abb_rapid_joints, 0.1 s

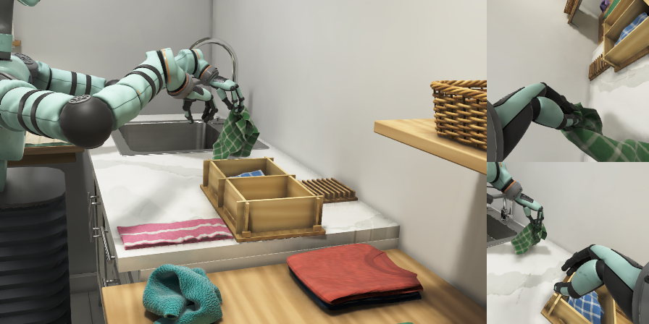R joints 60 79 -33 121 93 -68 80, 507 -188 189, 10 44 -89, 98 10 15, 24, tips 13 21 105, 18 57 106, 3 58 105. L joints 76 29 -31 73 74 -70 6, 686 36 168, 41 -9 -91, -56 76 -33, 0, tips 13 -30 106, 20 -41 105, 4 -43 107. Torso joints 239. Base. Camera 167 -1450 443, 33 90 -27, 94 -34 3
T_ROB_R: MoveAbsJ [60.5,79.0,-33.4,121.4,92.8,-67.5,80.3], vmax, fine, tool0;
T_ROB_R: g_MoveTo 23.7;
T_ROB_R: Set_thumb [12.6,21.3,104.7];
T_ROB_R: Set_index [17.9,57.4,105.6];
T_ROB_R: Set_middle [3.5,57.7,105.2];
T_ROB_L: MoveAbsJ [75.7,28.8,-31.1,72.5,73.8,-69.5,5.9], vmax, fine, tool0;
T_ROB_L: g_MoveTo 0.0;
T_ROB_L: Set_thumb [13.0,-29.9,105.6];
T_ROB_L: Set_index [19.9,-41.0,105.2];
T_ROB_L: Set_middle [4.4,-42.6,106.9];
Set_torso [239.3];
Set_base [0.0,0.0,0.0];

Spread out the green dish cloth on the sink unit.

T_ROB_R: g_MoveTo 23.8;
T_ROB_R: Set_thumb [12.8,21.5,104.7];
T_ROB_R: Set_index [17.9,58.1,105.5];
T_ROB_R: Set_middle [3.5,57.8,105.1];
T_ROB_L: MoveAbsJ [77.5,30.2,-30.8,75.4,78.1,-75.9,12.9], vmax, fine, tool0;
T_ROB_L: Set_thumb [14.3,-47.0,99.6];
T_ROB_L: Set_index [16.9,-31.7,101.0];
T_ROB_L: Set_middle [4.2,-34.8,103.1];
Set_base [0.1,0.0,0.0];
